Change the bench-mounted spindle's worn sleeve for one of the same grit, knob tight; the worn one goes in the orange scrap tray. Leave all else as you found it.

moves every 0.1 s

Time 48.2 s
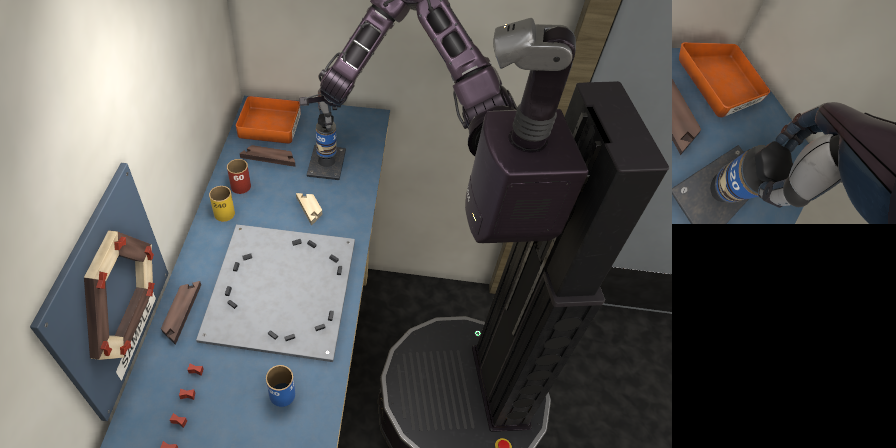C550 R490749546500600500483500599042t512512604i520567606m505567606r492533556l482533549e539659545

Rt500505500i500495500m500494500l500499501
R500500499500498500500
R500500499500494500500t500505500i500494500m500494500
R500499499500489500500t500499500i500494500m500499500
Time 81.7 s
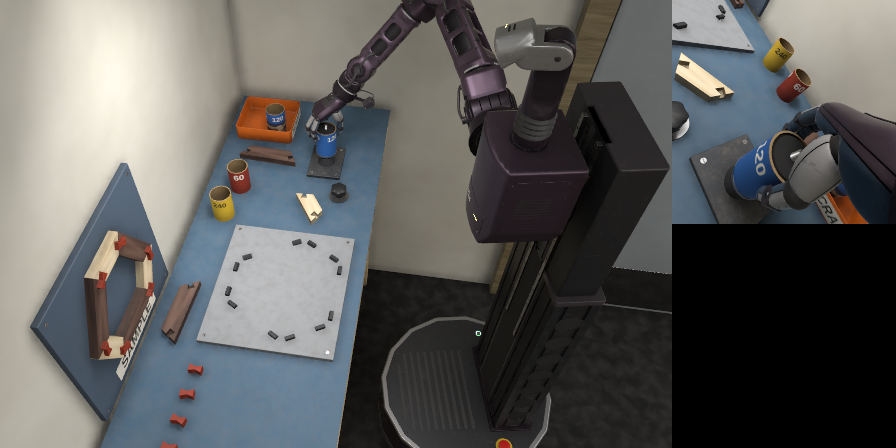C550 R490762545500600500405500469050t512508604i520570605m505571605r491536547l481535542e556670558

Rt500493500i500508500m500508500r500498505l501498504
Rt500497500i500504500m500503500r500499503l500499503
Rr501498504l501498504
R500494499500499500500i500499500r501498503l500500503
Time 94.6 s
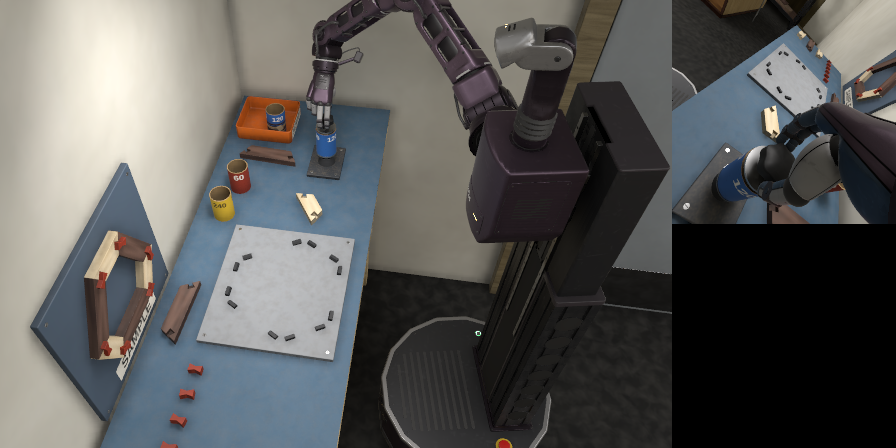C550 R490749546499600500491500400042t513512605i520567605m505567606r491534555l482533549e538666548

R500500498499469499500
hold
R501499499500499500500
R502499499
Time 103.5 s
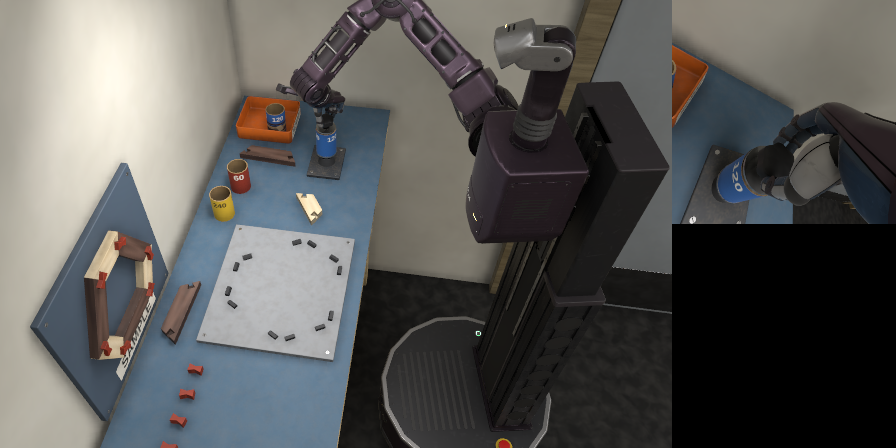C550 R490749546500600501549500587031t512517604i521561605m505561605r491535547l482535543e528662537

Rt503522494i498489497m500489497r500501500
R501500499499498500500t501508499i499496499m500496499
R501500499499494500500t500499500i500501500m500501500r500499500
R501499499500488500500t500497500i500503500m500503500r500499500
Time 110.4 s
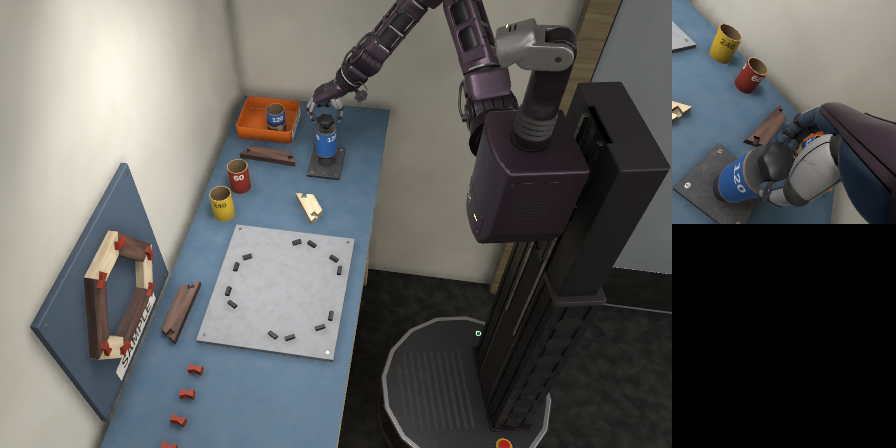C550 R490750545500600500400500499043t512512605i520567605m506567606r492534555l482533548e557656551

R499499500500445500500l500500501e478500492
R500499500500445500500
R500500501500445500500l501500501
R500500500500445500500
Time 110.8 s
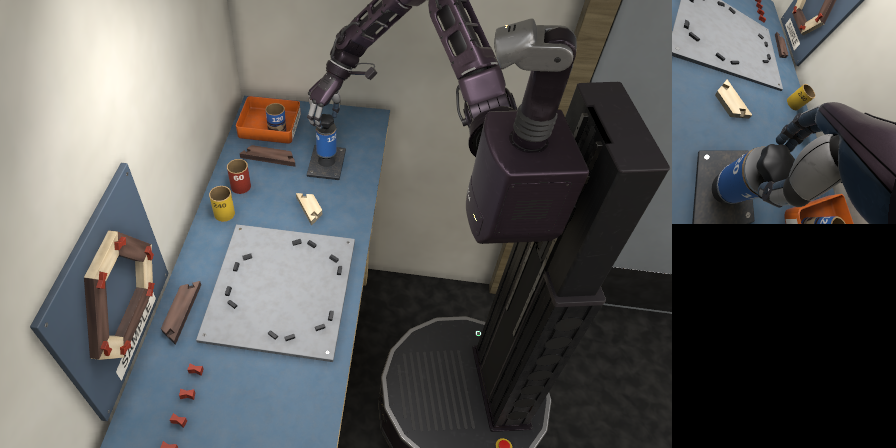C550 R490749546499600500434499425043t512512605i520567605m506567606r492533555l482533549e548659550

R500500499500444499500
R500499499500445499500
R500499499500449500500e466520489
R501500498500468500500
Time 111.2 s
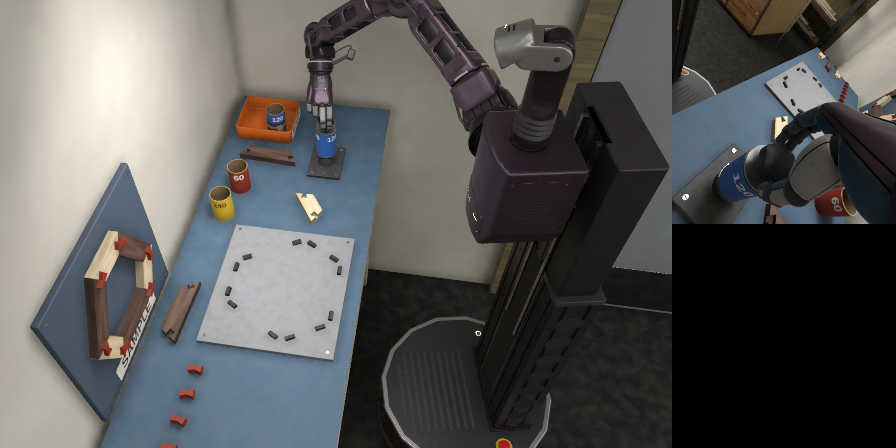C550 R490749546500600500500500400043t512512605i520567605m506567606r492533555l482533550e535669547

hold
R501499498
hold
Rt500505500i500495500m499494500
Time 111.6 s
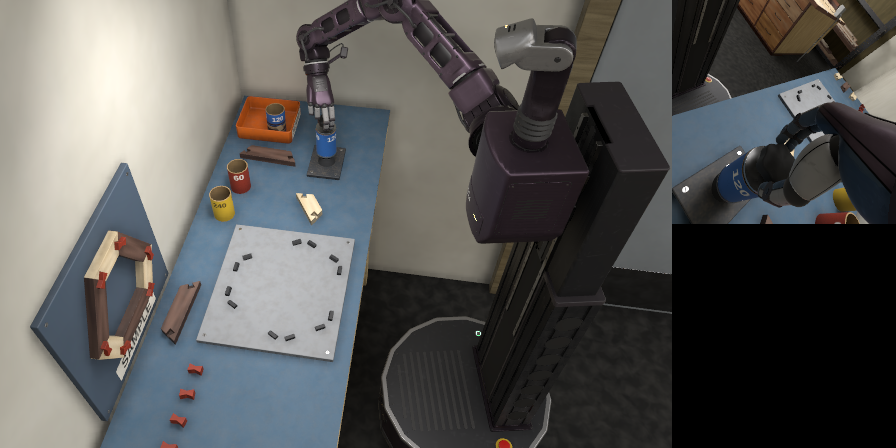C550 R490750546500600500519500402043t512512605i520567605m506567606r492533555l482533550e533669546

R500499499500501500500
R501499499500502500500t500505500i500495500m500494500
R501499499500505500500t500500499i500499500m500499500
R501499499500512500500t501511498i500495499m500494498r500501499
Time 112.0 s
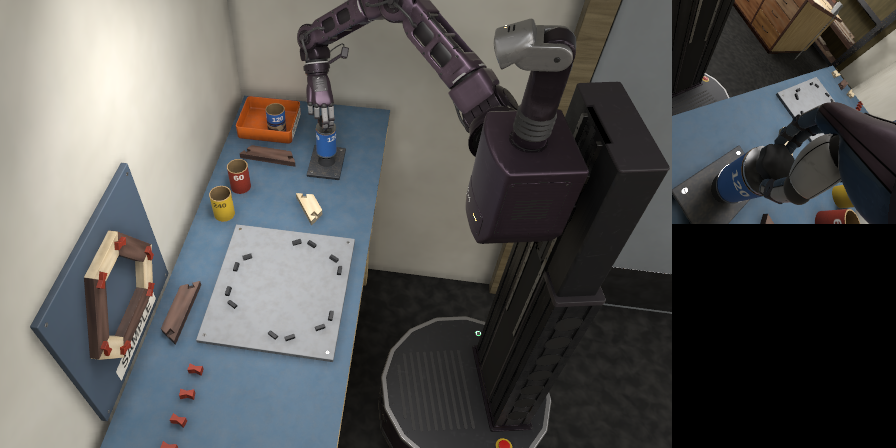C550 R490749546500600500515500401036t512514605i520563605m505563606r492533555l482533550e533669546

R501500499500529500500t502523495i499490498m500489496r500500498l500500498
R501499499500546500500t504530491i498486497m499485495r500500497
R501499499500554500500m499486495
R501499499500555500500t504529490i498484496m499484494r500500498l501500498
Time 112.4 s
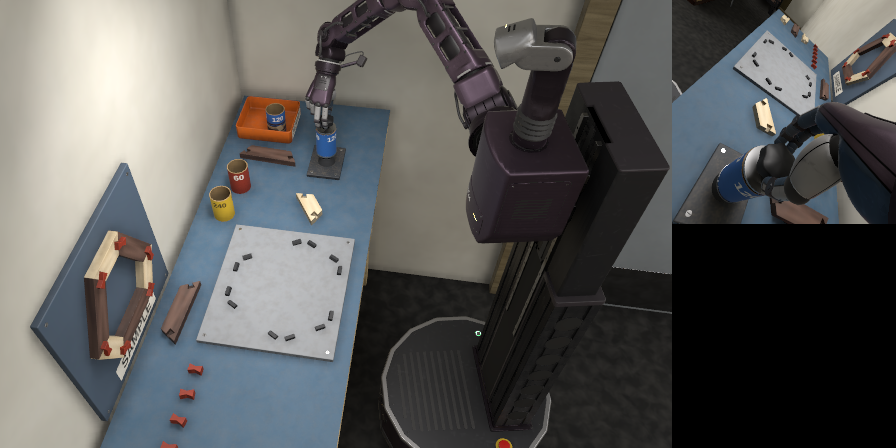C550 R490750546500600500457500410032t512517604i520562605m505562605r492534553l482533548e544663550

R500499499500556500500r500500498
R500499499500555500500r500500498l500500498
R500499499501555500500
R500499499501555500500t504529490r500500498l500500498
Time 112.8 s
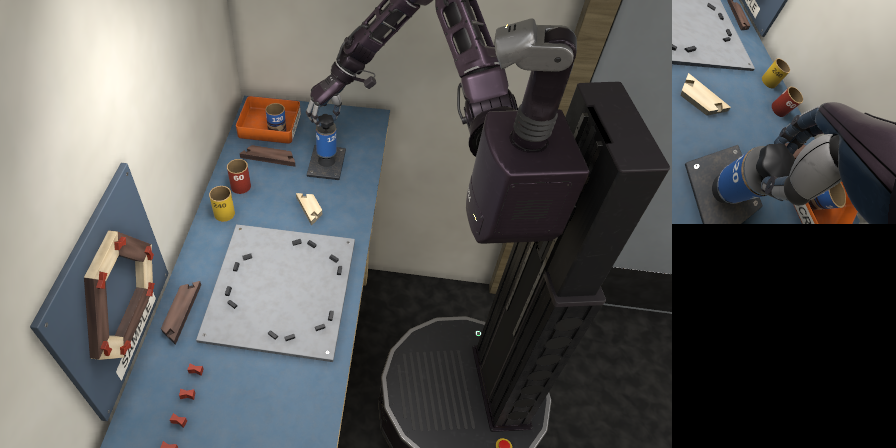C550 R490750546500600500404500471031t512517604i520561605m504561605r492533551l482533546e554656550

R500499499500556500500
R500499499500555500500
R500499499501555500500r500501498l500501499e489514506
R500499499501556500500e474509497
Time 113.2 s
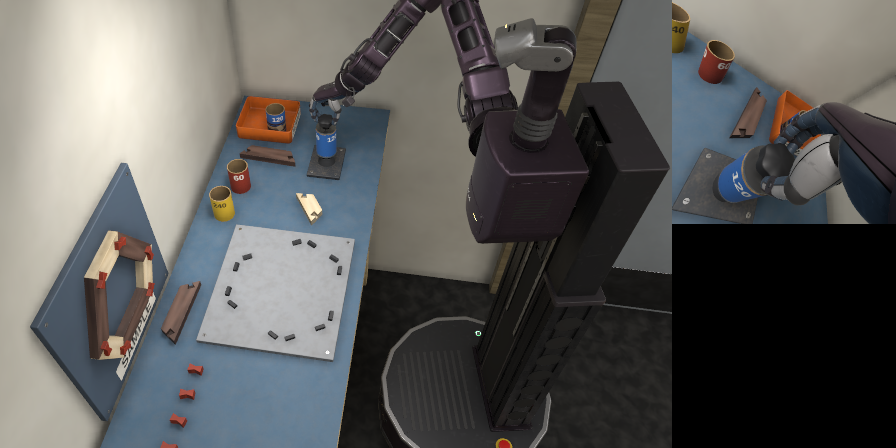C550 R490750546500600499414500551031t513517604i520561605m504561605r492534549l482534544e556660553

R500499499501556500500e463503487
R500499499501555500500
R501499499500555500500e459500476
R501499500500556500500
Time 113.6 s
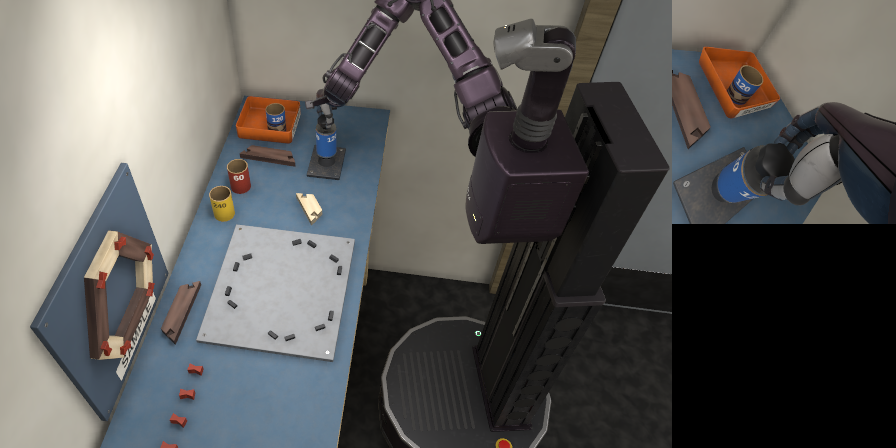C550 R490750546500600500480500598031t513517604i520561605m504561605r492534548l482534544e539660546

R501499500500556499500m500485495r500501499l500501499e465501474
R501499499500552500500e470502475
R501499499500531500500
R501499499500511500500
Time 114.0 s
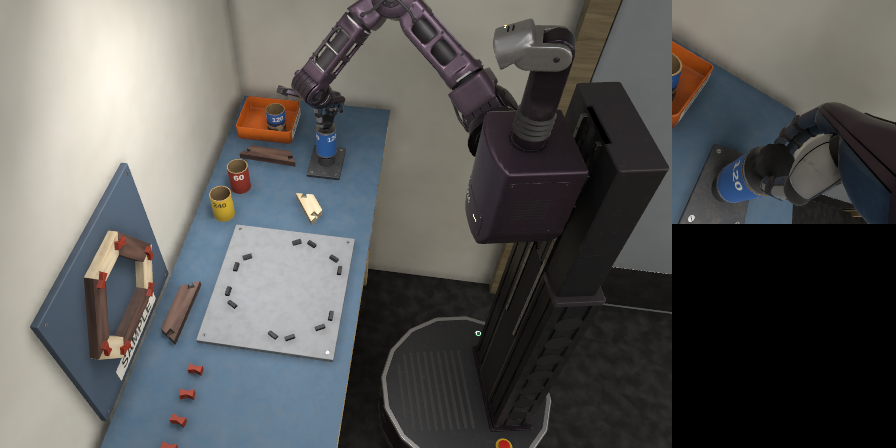C550 R490750546500600500547500588031t513517604i520561605m504561605r492535547l482535543e528661537

Rt502530490r499501500
hold
Rt502523494i499488497m500489496r500501500
R501499499500499500500t501508499i500496499m500496499r501500500
R501499499500498500500t500499500i500501500m500501500
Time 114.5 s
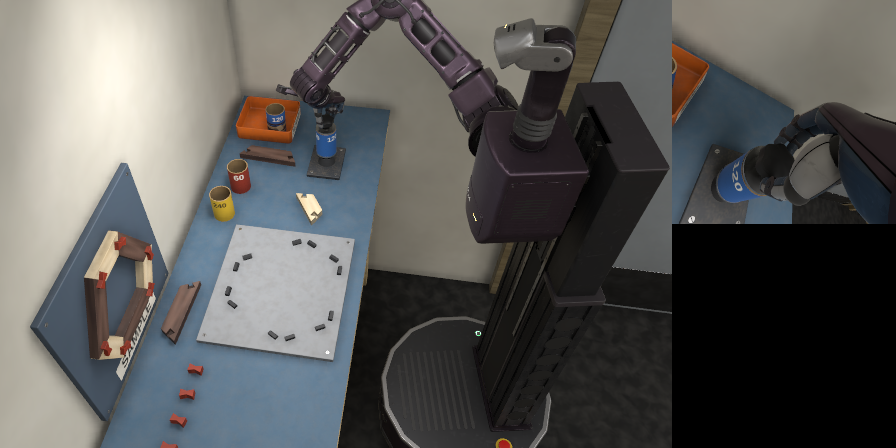C550 R490750546501600500548500588033t513516605i520562605m504561606r492536547l482535543e527661536

R501499499500495500500t500497500i500503500m500503500r500499500
R501499499500489500500t500496500i500505500m500505500
R501499499500471501500t500495500i500506500m500506500r500498502l500499503
R501499499500454501500t500497500i500502500m501503500r500499505
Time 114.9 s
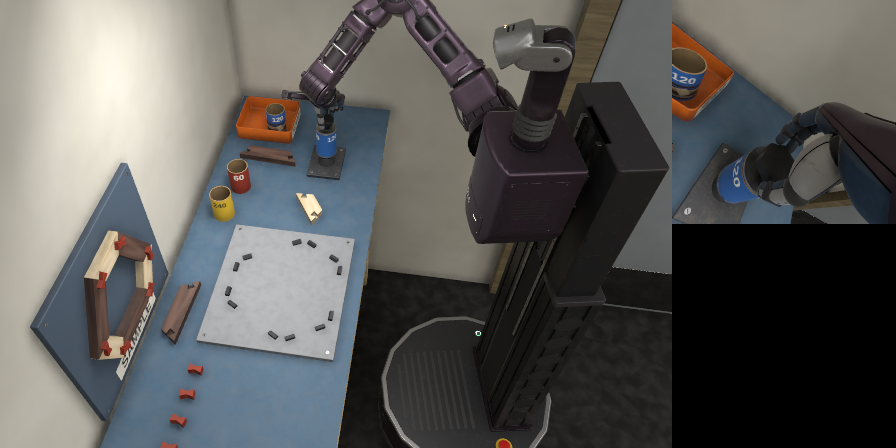C550 R489750546500600500518500598044t513511605i520567605m504567606r492534548l482535544e530660538

R502499499500446500500t500499500l500498505e533497525
R502499499500445500500t500501500r500500503l500500503e541506533
R501500499500445500500l500500502
R500500499500445500500r500500502l500500501e545507526
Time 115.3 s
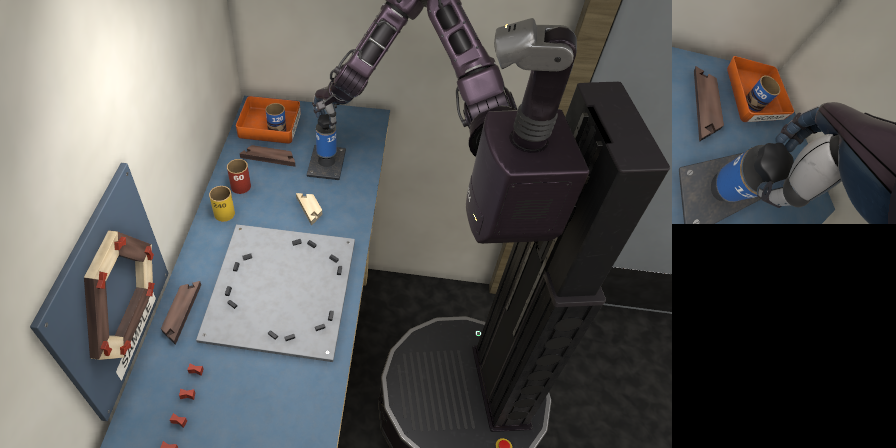C550 R490750546501600500440501580043t513511605i520567605m505567606r492534552l482534548e547660550

R500500499500445501500r499500503l501499502e539501516
R500500498500444501500
R500499499500445500500r500500502
R499499500500445500500
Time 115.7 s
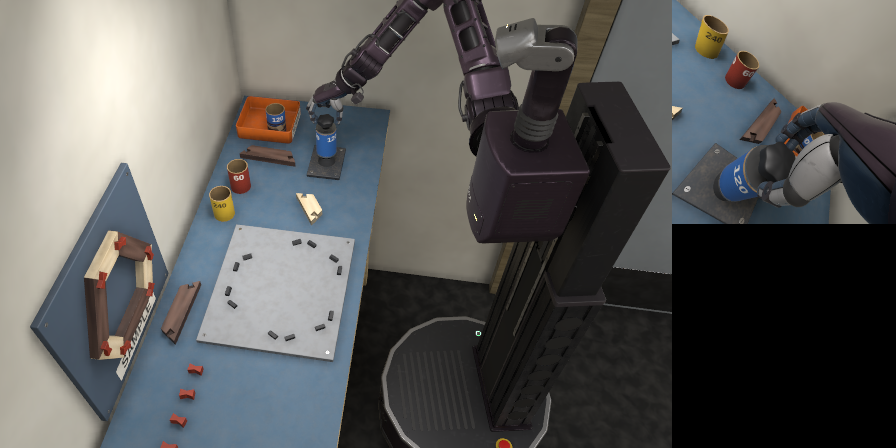C550 R490750545500600500400500509043t513511605i520567605m505567606r492534555l482533550e558658553

R499498500500445501500e483489487
R499499500500445501500
R501500501500445499500
R500500501500444499500
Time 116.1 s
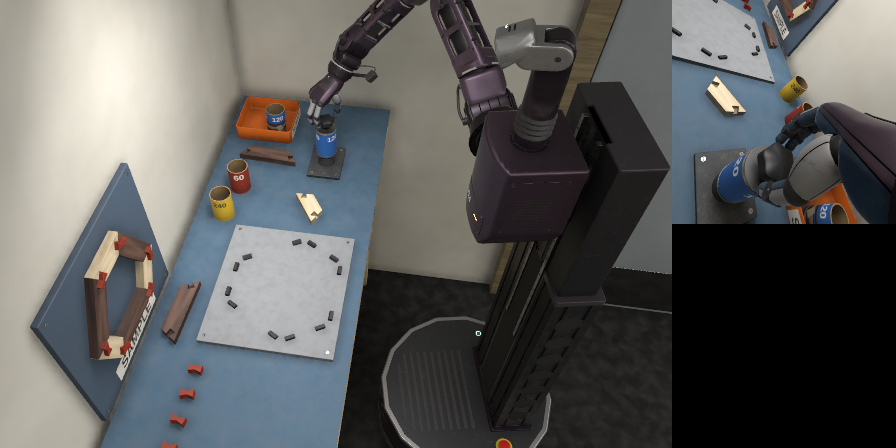C550 R490749546500600500426500432043t513511605i520567605m505567606r492534556l482533550e550657549

R500499499500444500500
R500499499500445500500
R500500499500445499500
R500500499500448499500
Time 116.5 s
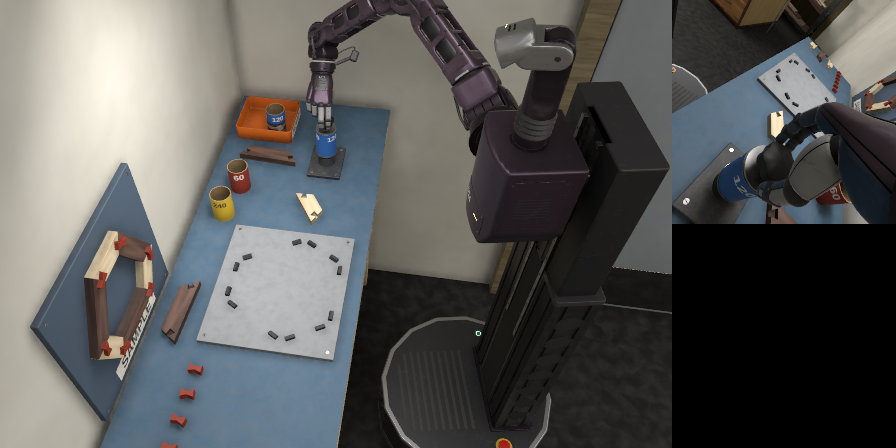C550 R490750546500600500500500400043t513511605i520567605m505567606r492534556l482533550e538667548

R500500498500469500500
R501499498500489500500
hold
hold
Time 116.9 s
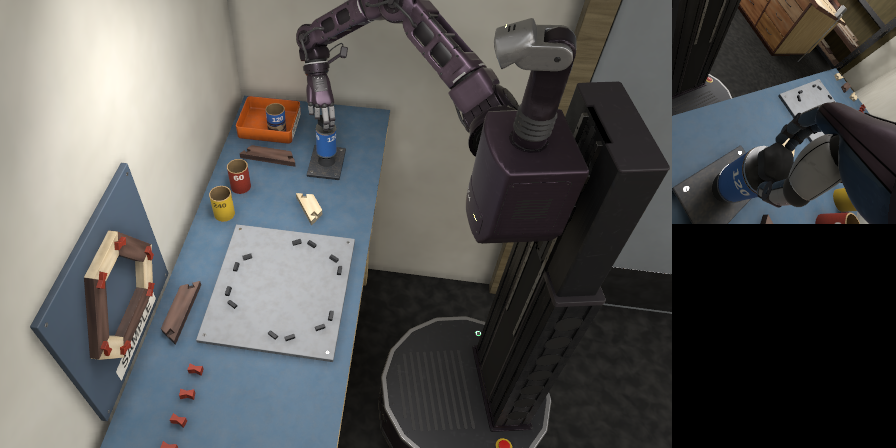C550 R490749546500600500519500402043t513511605i520567605m505567606r492534556l482533550e533670547

hold
hold
R500500498500501500500t500505500i500495500m500494500
R501499498500503500500
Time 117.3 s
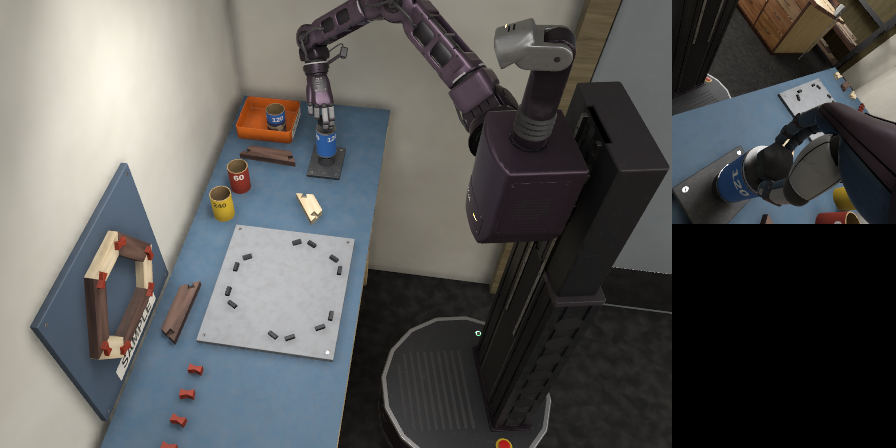C550 R490750546500600500518500402038t513514605i520564605m505564606r492534556l482533550e533670547

R501499499500505500500t500505500i500495500m500494500
R501499499500511500500t500499500i500495500m500494500
R501500499500529500500t500505499i499497499m500497498e516490506
R500500499500546500500t502517496i499493498m500492497r500500498l500500499
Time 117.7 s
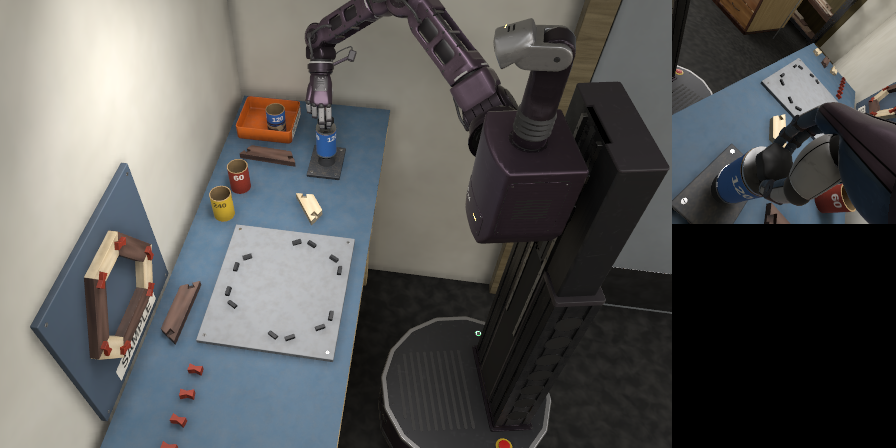C550 R490750545500600500487500401034t512515604i520561605m505561605r492534556l482533550e537667548

R501499500500554500500t503528492i498488497m499488495l500500498
R501499499500556501500t503530490i498486496m499486495r500500497
R500499499500556501500i498485497m499485495l501500498
R500499499500555500500t504529491i498485496r500500498l501501498
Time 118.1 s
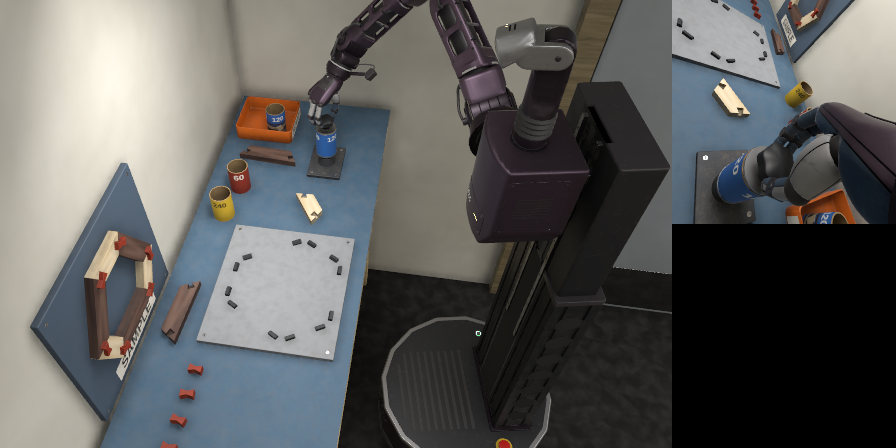C550 R490750546500600500424499435031t512517604i520561605m505561605r492534553l482533548e550658550

R500499499500555500500m500485495r500500498
R500499499501555500500r500500498l500500498
R500499499501555500500
R500500499500556499500r500500498l500500498
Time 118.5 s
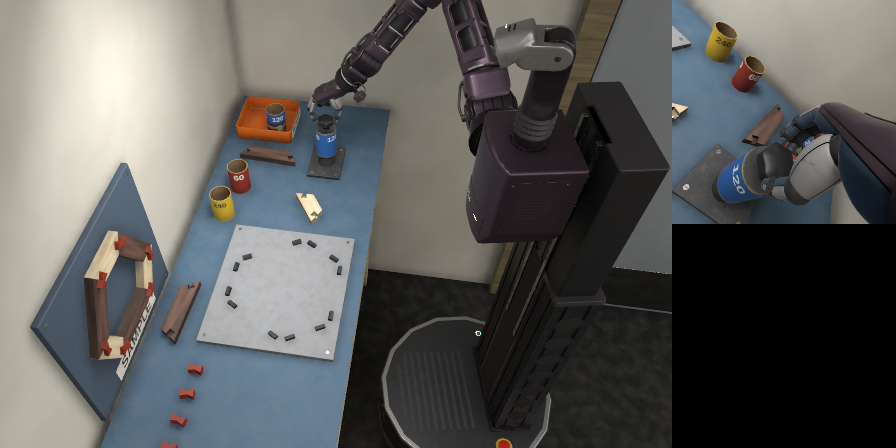C550 R490750546500600500402500522031t512517604i520561605m505561605r492533550l482533545e558657552

R500500499500556500500e489514505
R501499499501555500500
R500499499501555500500r500501498l500501499e463503487
R500500499500556500500
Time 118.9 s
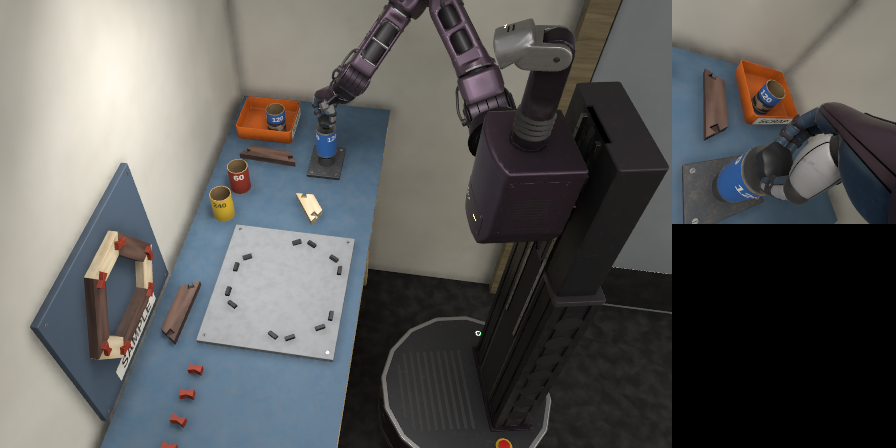C550 R490750546500600500451500587031t513517604i520561605m505561605r492534548l482534544e549661551

R500500499500555500500e457499475
R500500499500555500500
R501500499500556499500r499501499l500501499e463500471
R501500499500552500500
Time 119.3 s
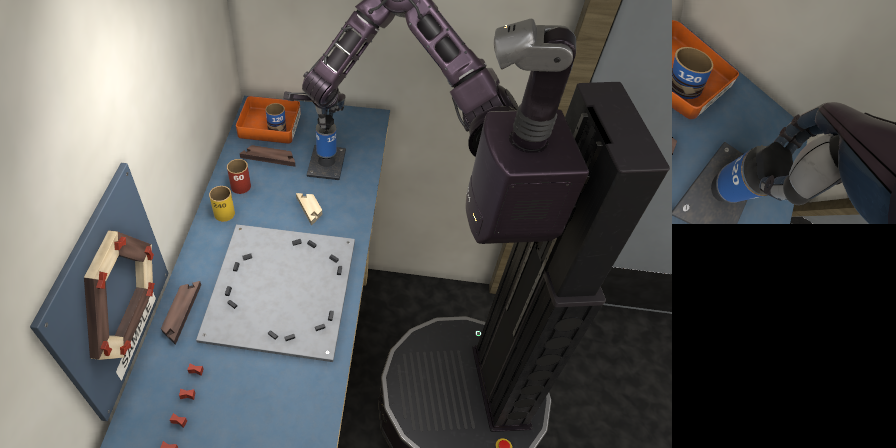C550 R490750546500600500531500595031t513517604i520561605m505561605r492535547l482535543e532661540

R500499498500532500500
hold
hold
R501499498500500500500
hold
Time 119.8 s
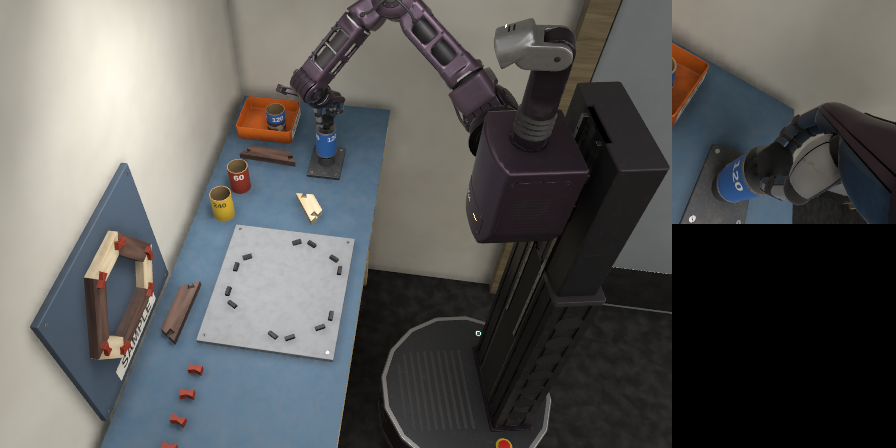C550 R490750546500600500549500587031t513517604i520561605m505561605r491535547l482535542e528662537

Rt502522494i499488497m500489496r500501500
R501499499500499500500t500508499i500496500m500496499
R501500499500497500500t500499500i500501500m500501500r500499500
R501500499500494501500t500497500i499503500m500503500r500499500
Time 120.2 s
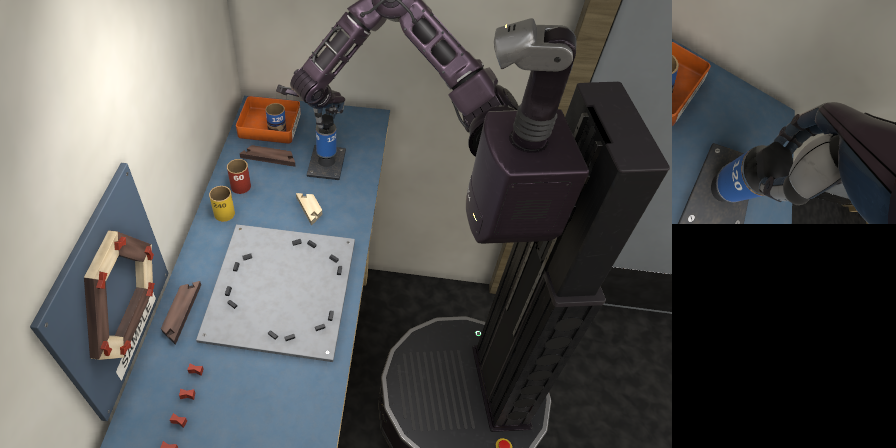C550 R490750546500600500546500589035t514515605i520563605m505562606r492535547l482535542e528662537

R501500499500489501500t500495500i499505500m500505500
R500500499500473500500t499495500i500506500m500505500r500500502l500499503
R500499500501457500500t499497500i500503500m500503500r500499505l501497503
R501499499500449500500t499500500i500499500r500499504l500499504e527490515
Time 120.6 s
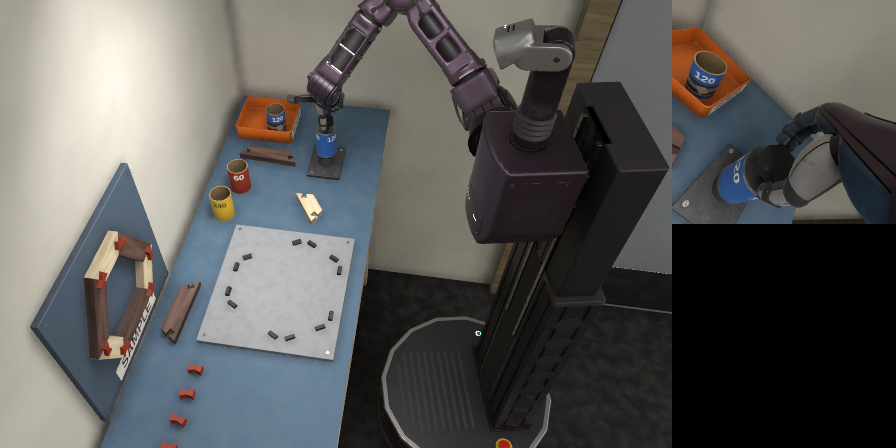C550 R489750546500600500500500600044t513511605i520568605m505567606r492534550l482533545e533659540

R502499499500448500500i500498500m500499500r500501504l500499502
R501499499500448501500t500501500i500499500r500500504
R501500499500448501500l500500501e540502524
R501500499500447500500r500499502l500500501
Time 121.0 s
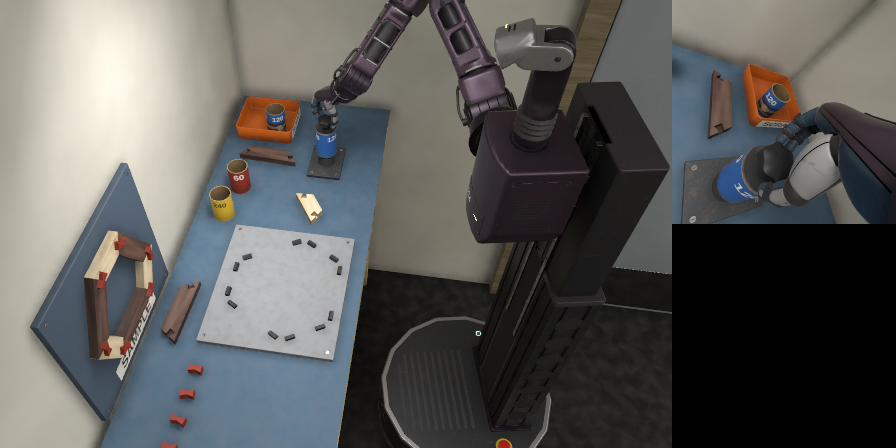C550 R490750546500600500429500571042t512511605i520566605m505566606r492534555l482533547e548658549

R500500498500448500500r500500501l500500501e530499511
R500500498500448501500l500500501
R500499499500448501500l501500501
R499499500500448500500l501500501
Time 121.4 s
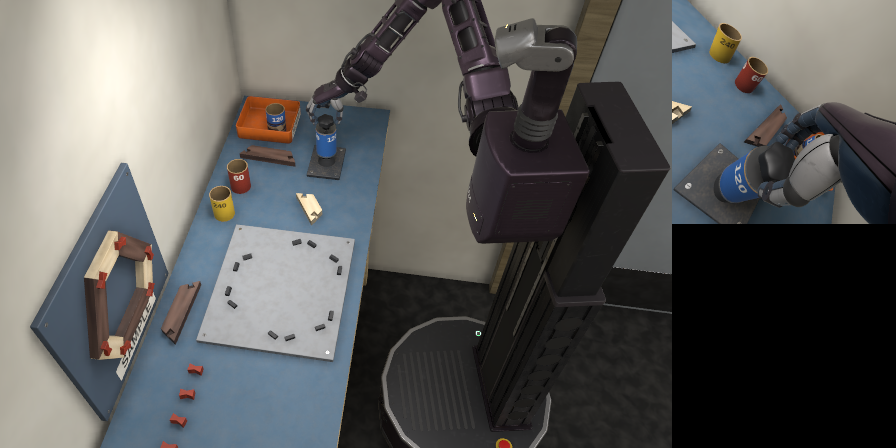C550 R490750545500600500400500499042t513511605i520566605m505566606r492534555l482533548e558657552

R499499500501448500500l500500501
R499499500500448500500l500500501e483507499
R500500500500448500500l500500501
R501501500500448500500
